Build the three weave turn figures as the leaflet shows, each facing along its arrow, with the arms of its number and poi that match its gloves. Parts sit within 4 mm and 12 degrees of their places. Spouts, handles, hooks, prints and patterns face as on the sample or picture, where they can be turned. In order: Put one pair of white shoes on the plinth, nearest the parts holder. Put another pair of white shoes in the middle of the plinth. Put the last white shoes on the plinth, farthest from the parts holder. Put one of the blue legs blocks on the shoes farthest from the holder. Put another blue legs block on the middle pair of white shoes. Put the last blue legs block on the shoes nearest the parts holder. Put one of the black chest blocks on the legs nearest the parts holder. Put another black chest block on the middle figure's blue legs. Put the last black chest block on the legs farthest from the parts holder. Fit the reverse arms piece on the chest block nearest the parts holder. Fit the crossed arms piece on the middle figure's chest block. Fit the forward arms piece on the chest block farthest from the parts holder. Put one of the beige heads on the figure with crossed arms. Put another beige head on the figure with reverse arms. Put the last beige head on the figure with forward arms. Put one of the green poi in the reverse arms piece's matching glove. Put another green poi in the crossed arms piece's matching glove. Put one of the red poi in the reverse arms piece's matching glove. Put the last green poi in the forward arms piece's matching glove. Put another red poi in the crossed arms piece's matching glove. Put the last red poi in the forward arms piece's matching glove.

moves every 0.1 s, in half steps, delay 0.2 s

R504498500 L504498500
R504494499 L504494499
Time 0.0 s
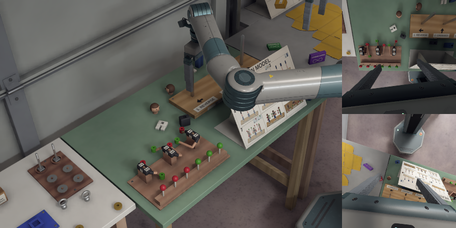C540 R628746667500600500439500421128e678692733 L515764601500600500561500579128e542714522

R504486499e498492501 L504486499e498488507
R502480499e498484501 L502478499e498482507
R503480501 L503478501e498482507
hold
R504496500
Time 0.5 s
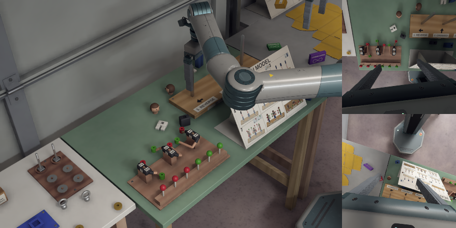C540 R628744667500600500439500421128e678690733 L515762601500600500561500579128e542712522

hold
hold
hold
L504498499
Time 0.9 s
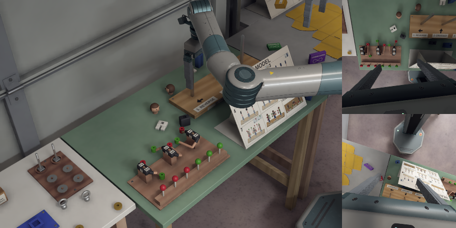C540 R628743667500600500439500421128e678689733 L515761601500600500561500579128e542711522

B502503503
B507510510
B514520520
B521529530
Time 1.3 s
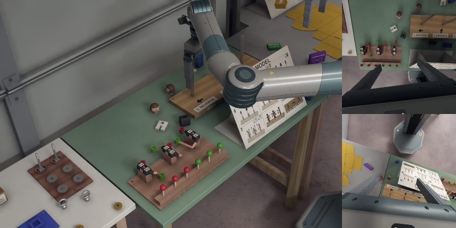C540 R628743666500600500440500420128e677689733 L514761600500600500560500580128e542711522

B526538538
B530545545
B534551551
B536555556
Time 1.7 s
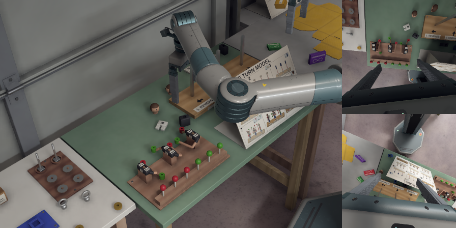C540 R605743655500600500447500415128e653690727 L498761579500600500553500585128e534711506

B537557558
B538558558
B538557557
B536554555
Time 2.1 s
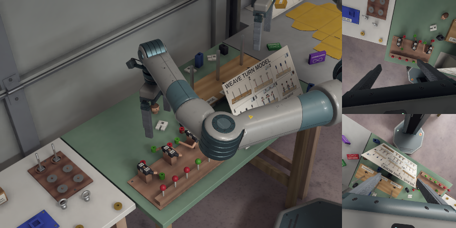C540 R564743625500600500463500407128e594689703 L473761531500600500537500593128e521711462

B532549551
B529543545
B524536537
B519527528
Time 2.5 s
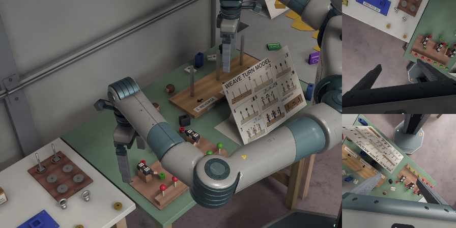C540 R537743599501600500476500403128e561689683 L459762493501600500524499597128e517711436

B513518519
B506508509
hold
hold
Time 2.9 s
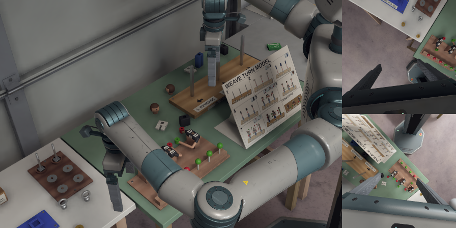C540 R524743582501600500483501401128e538689666 L455762471500600501517499599128e516711415

hold
hold
hold
hold
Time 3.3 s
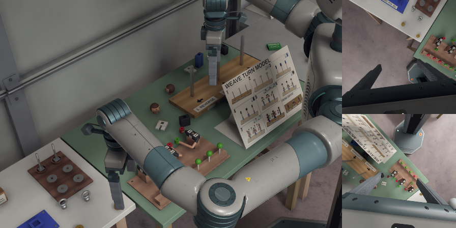C540 R526743584500600500483500401128e538689666 L456761473500600500517500599128e516711415

hold
hold
hold
E488499
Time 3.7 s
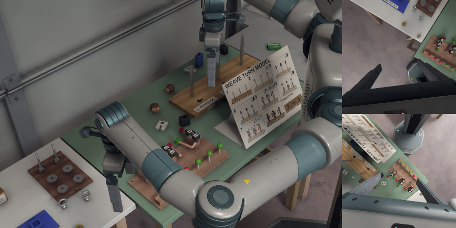C540 R525743583500600500483500401128e538689666 L455761472500600500517500599128e516711415

E462498
E428497
E395496
E370495
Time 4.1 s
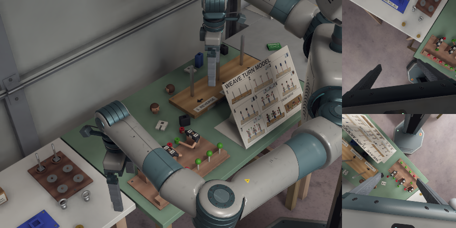C540 R525743583500600500483500401128e538689666 L455761472500600500517500599128e516711415

E358494
L502498501 E360494
E376495
E405496
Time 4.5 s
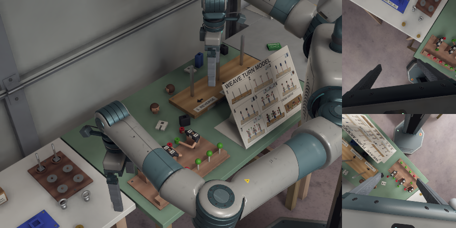C540 R525743583500600500483500401128e538689666 L455761472500600500517500599128e516711415

E442498
hold
hold
hold
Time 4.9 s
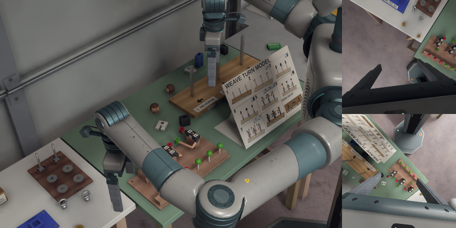C540 R525743583500600500483500401128e538689666 L455761472500600500517500599128e516711415

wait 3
R502500501
R502504501 L503496500
R500518503500502500500 L502494497
R495534509498508499500 L502490494
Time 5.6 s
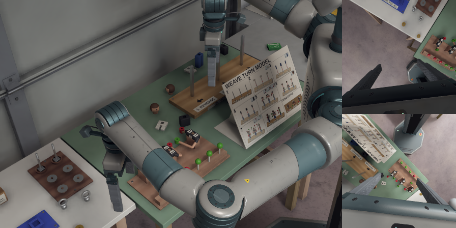C540 R525743583500600500483500401128e538689666 L455761472500600500517500599128e516711415

R484564523498522496500 L502486491
R469590539498538493500 L500484487
R450618560496560489500e523586551 L500482484
R430632578493580487460e537594563 L500480484
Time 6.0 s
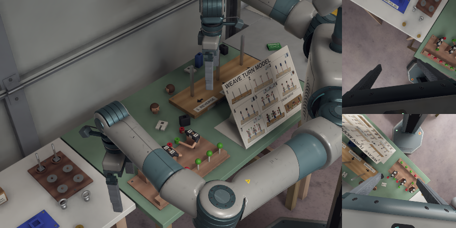C540 R523751586502600499474500403128e538696668 L455760471500600500517500599128e517711415

R416642589490594484460e546598565 L500478484
R407646597488602486460 L500478484
R405650600486606486462 L499478482
R401650602483610489500 L499478482
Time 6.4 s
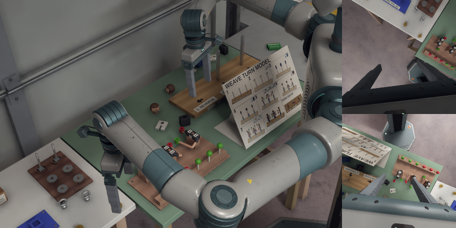C540 R512770596509599493440500420088e542706676 L455758468500600500517500599128e517710414

R398650603482610493500 L501480480
R393648602483610496500 L499480482
R395648600481608498500e544580525 L499480482
R397646597482602501500 L499480482
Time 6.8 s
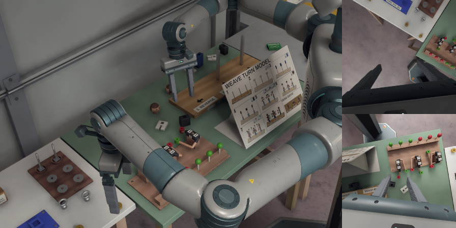C540 R494796613507597478403501474056e553725685 L454754465500600500517500599128e518709413

R410644584483588505500 L499480482
R427638569488572506500 L501482480
R450618547492550507500 L501482483
R469594529496532505500 L501486486e503488500
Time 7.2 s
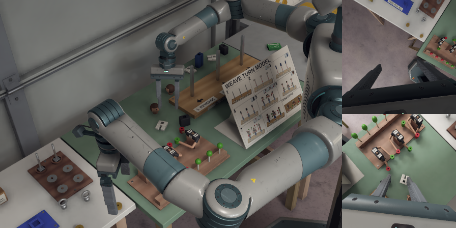C540 R481816625495595469402502519056e557734687 L454752463500600500517500599128e519708412

R484562513 L502490491e500482503
R493536505 Le500480503
R497516500
L503496500
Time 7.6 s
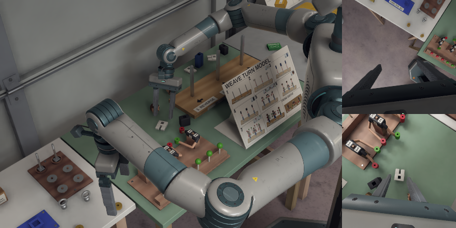C540 R476831630488594468407501536056e558743686 L453750460500600500517500599128e520706412

R501502498499500502500
hold
hold
hold
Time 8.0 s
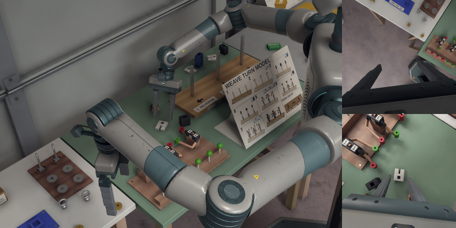C540 R476833630488594468407500537056e559744686 L453750460500600500517500599128e520704412

hold
hold
R503496500
R503494500 L506496499
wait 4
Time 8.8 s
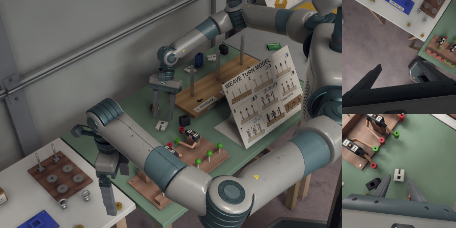C540 R476832630487594468407500537056e559744686 L454750460500600500517500599128e520704411

R501512498 L502498501
R501524498500498500500
R501536498
R501536498503498500500
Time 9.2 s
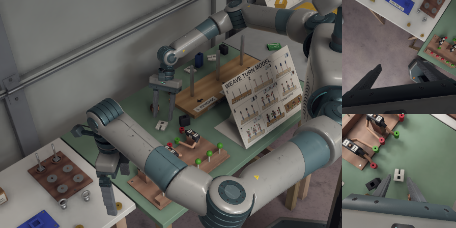C540 R476833630487594468407500537056e559744686 L454750460500600500517500599128e520704411

R501530498
R501522498502498501500
R503514500
R503506500
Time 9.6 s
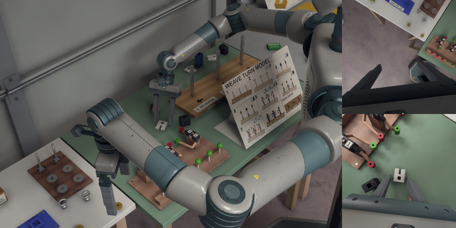C540 R475839630488594469407500536056e557748684 L454750460500600500517500599128e520704411

R503500500500500500500
R502498501500500500474
hold
hold
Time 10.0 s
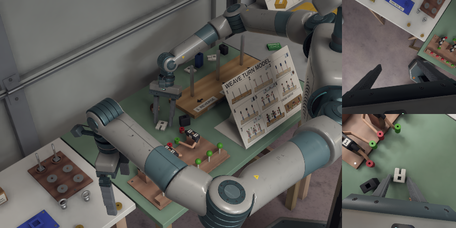C540 R476840630488594468406500535050e558748684 L454750460500600500517500599128e520704411

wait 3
R503494500
R504486501
R510466510500504500500
R518440522500508500500
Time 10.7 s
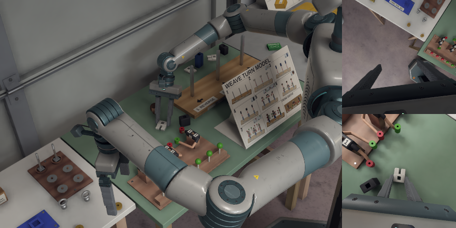C540 R476840630488594468406500535040e558748684 L454750460500600500517500599128e520704411

R536406544500514500500e542444546
R554378564498520499500
R572356586498526499500
R585346601498532499500
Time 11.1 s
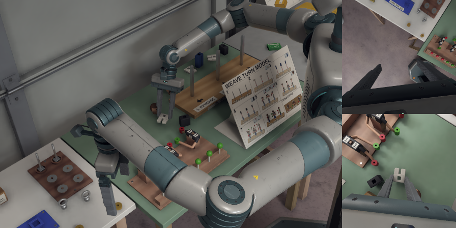C540 R479828635486594470409499541040e564741691 L453750460500600500517500599128e520704411

R594342610498534499500
R595344614498536499500
R595360612498536499500
R590382608498534499500
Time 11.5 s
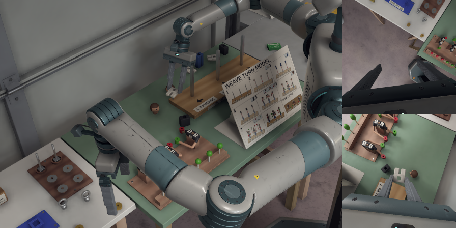C540 R493804652480594472417500557040e584728702 L454749460500600500517500599128e520704411

R579420594498530499500
R564456577500524500500
R543488552500516500500
R526506531500510500500
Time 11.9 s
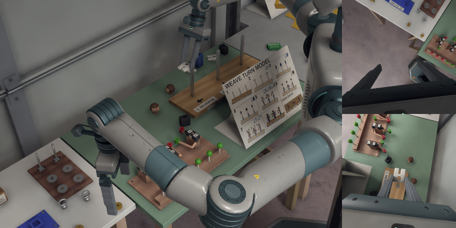C540 R505789667476594475428500570040e604722708 L454749460500600500517500599128e520704412

R514510514
R506508505
hold
hold
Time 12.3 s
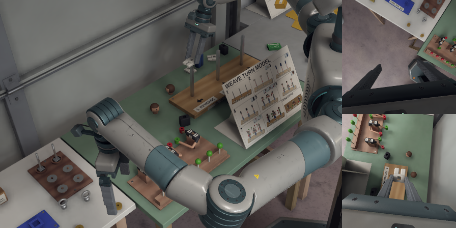C540 R509790671475594476431500573040e608722708 L453750460500600500517500599128e520704412

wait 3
R502508497501500498500
R502516494
R502526494
R502532497
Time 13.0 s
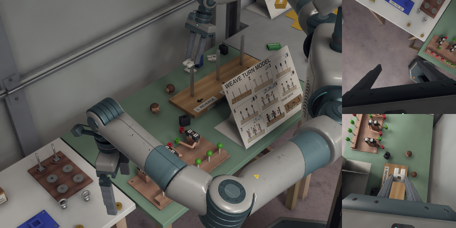C540 R509791671475594476432500573040e608722708 L454749460500600500517500599128e520704412

R503546500
R503558500
R503576500e484514498
R501590498
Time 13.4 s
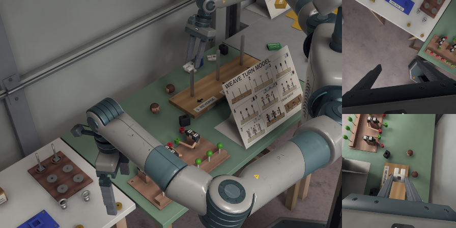C540 R509797671476594477432500573040e607724708 L454749460500600500517500599128e520704412

R501600498
R501602498
R502602497
R503598500
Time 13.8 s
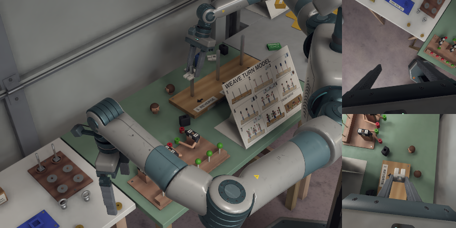C540 R508811671476594476431501573040e605727707 L454749460500600500517500599128e520704412

R503588500
R503578500
R503562500
R504546498
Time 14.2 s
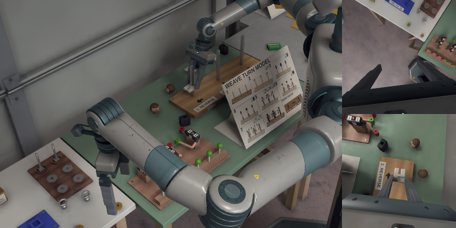C540 R509826671476594476431501573040e602732706 L454749460500600500517500599128e520704412

R501530498
R501518498500500500512
R501508498500500500500
R503502500
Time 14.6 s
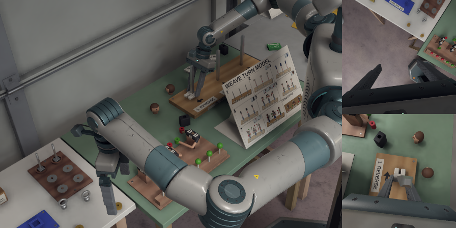C540 R509834671475594477432500573041e600734706 L454749460500600500517500599128e520704412

hold
hold
hold
R501494498
R501486498
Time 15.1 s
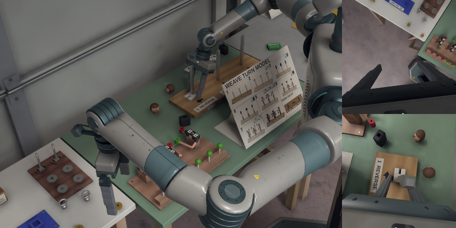C540 R509835671475594477432500573052e600735706 L454749460500600500517500599128e520704412

R501466498
R501440498
R501408498
R501380498e519460508
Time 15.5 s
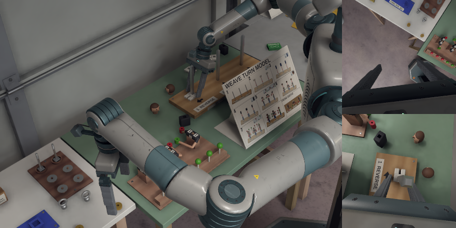C540 R509831671475594477432500573052e601733706 L454750460500600500517500599128e520704412

R501358498e519452508
R503348500
R504352498
R506366502
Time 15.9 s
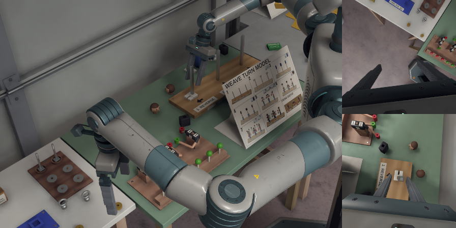C540 R509811671475594477432500573052e605726707 L454749460500600500517500599128e520704412

R507394513500504500500
R515424532500508500500
R526460567500516500500
R540490601500524500505
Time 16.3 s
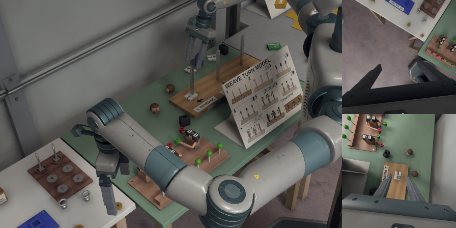C540 R509793672475594477433500574052e609722708 L454750460500600500517500599128e520704412

R552522636500532500500
R562546659500538500500
R567568676500540500500
R571584684500542500500
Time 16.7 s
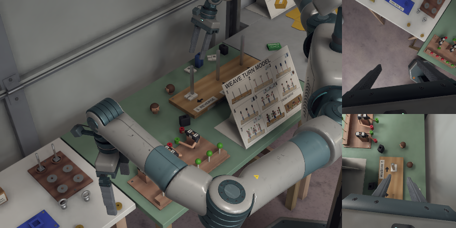C540 R516794691472594481445500583057e620721709 L454749460500600500517500599128e520704412

R572594685500544500500
R572598685502544501500
R570598681503542500500
R569598673503540500500
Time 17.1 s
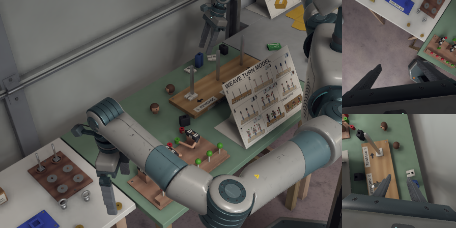C540 R526808719468594487465501594057e628721708 L454749460500600500517500599128e520704412

R560596650503536500500
R549592621503530500500
R532578582504520501500
R520562549504512501500
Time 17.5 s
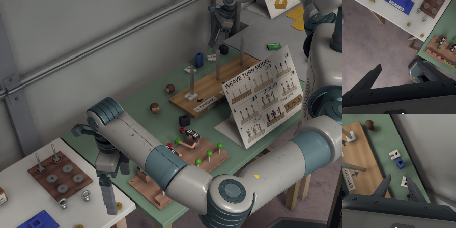C540 R535822742467594493482501598057e626723708 L454749461500600500517500599128e520704412

R508542522e470514502
R505524507
R502510501
R501502498500500500500
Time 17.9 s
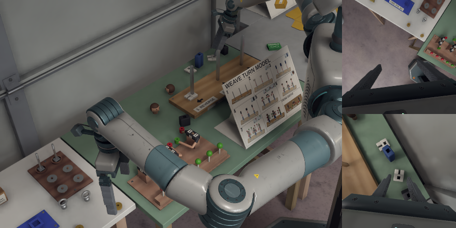C540 R539832751466594496489500599057e622727708 L454749461500600500517500599128e520704412

hold
hold
hold
hold
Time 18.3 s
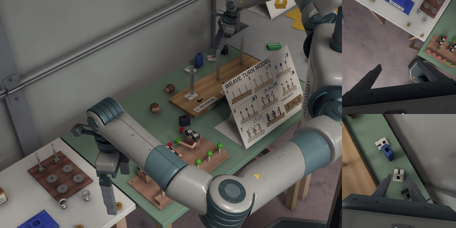C540 R539833751466594496489500599057e620727708 L454749461500600500517500599128e520704412

hold
hold
R500496497
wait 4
R502508494
R502520494500502500500
R502532494
R501534496
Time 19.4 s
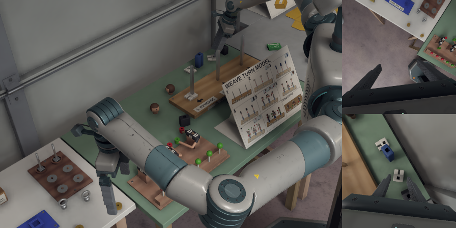C540 R538833750466594496489500599057e620727708 L454749461500600500517500599128e520704412

R502528497
R501520496
hold
R502504497
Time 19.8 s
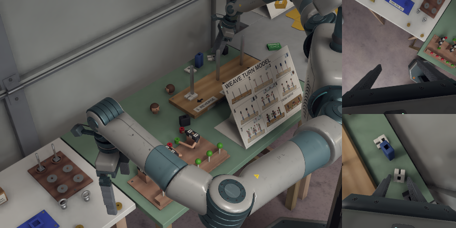C540 R538839750466594496490500600057e618729708 L454749461500600500517500599128e520704412

hold
R503498500500500500474
hold
hold
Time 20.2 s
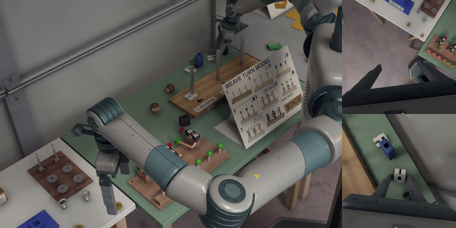C540 R538840750466594496490500600051e617729708 L454749461500600500517500599128e520704412

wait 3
R500492497
R501484496502502501500
R500464487502506501500
R503440474502512501500
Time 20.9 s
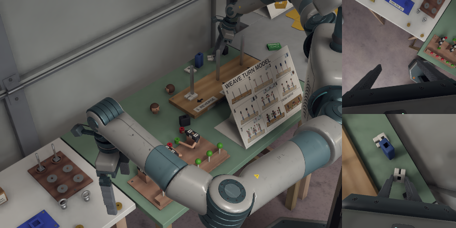C540 R538840750466594496490500600040e618729708 L454749461500600500517500599128e520704412

R501408450500524500500
R502382430500534500500
R500366410500544500500
R501360399499550502500
